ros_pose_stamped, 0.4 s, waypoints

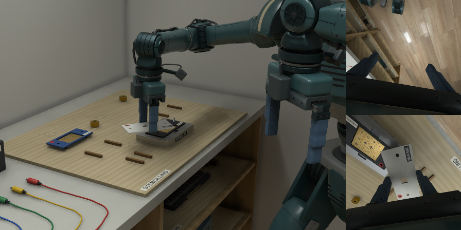R 392 -318 82, 1 -1 -100, -5 100 -1, 57. L 342 238 246, 0 0 -100, 0 100 0, 110. Base. Camera 819 887 567, -36 -87 -34, -93 37 2
right_pose: {position: {x: 0.3920, y: -0.3182, z: 0.0818}, orientation: {x: -0.023, y: 1.000, z: -0.003, w: 0.005}}
right_gripper: {position: 0.0572}
left_pose: {position: {x: 0.3418, y: 0.2382, z: 0.2457}, orientation: {x: 0.001, y: -1.000, z: 0.001, w: 0.000}}
left_gripper: {position: 0.1100}
base: {forward: 0.0000, left: 0.0000, turn_left: 0.000}

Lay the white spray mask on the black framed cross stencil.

right_pose: {position: {x: 0.3207, y: -0.3825, z: 0.0776}, orientation: {x: -0.317, y: 0.949, z: -0.002, w: -0.001}}
right_gripper: {position: 0.0474}
left_pose: {position: {x: 0.3416, y: 0.2382, z: 0.2455}, orientation: {x: 0.001, y: -1.000, z: 0.000, w: 0.000}}
base: {forward: -0.0001, left: 0.0000, turn_left: 0.000}
